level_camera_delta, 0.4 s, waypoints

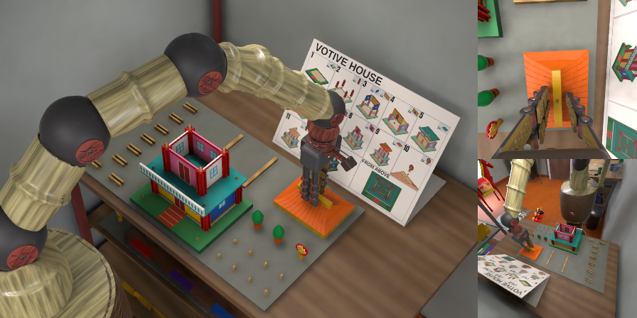R 181 1389 1131, -1 100 0, 67 1 74, 28. Base. Camera 1461, 0 75 66, 100 0 0

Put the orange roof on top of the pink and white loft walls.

R500502500500500500482 B500500500
